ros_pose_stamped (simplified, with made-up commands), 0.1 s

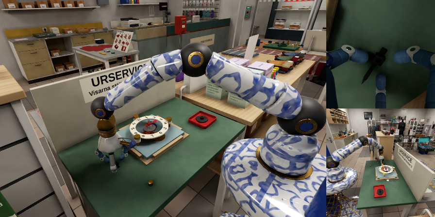R 523 365 12, 0 0 -100, 0 100 0, 43, tips 0 -29 133, 26 15 133, -25 15 133. Base. Camera 11 580 549, 63 -60 -49, -70 -72 -2
pose: {position: {x: 0.5231, y: 0.3654, z: 0.0124}, orientation: {x: -0.002, y: 1.000, z: -0.001, w: 0.002}}
gripper: {position: 0.0430}
thumb: {thumb_x: 0.0000, thumb_y: -0.0294, thumb_z: 0.1325}
index: {index_x: 0.0256, index_y: 0.0150, index_z: 0.1326}
middle: {middle_x: -0.0254, middle_y: 0.0150, middle_z: 0.1328}
base: {forward: 0.0000, left: 0.0000, turn_left: 0.000}

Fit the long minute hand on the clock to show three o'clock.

pose: {position: {x: 0.5267, y: 0.3659, z: 0.0021}, orientation: {x: -0.006, y: 1.000, z: 0.002, w: -0.001}}
gripper: {position: 0.0339}
thumb: {thumb_x: 0.0000, thumb_y: -0.0234, thumb_z: 0.1326}
index: {index_x: 0.0215, index_y: 0.0120, index_z: 0.1326}
middle: {middle_x: -0.0214, middle_y: 0.0120, middle_z: 0.1328}
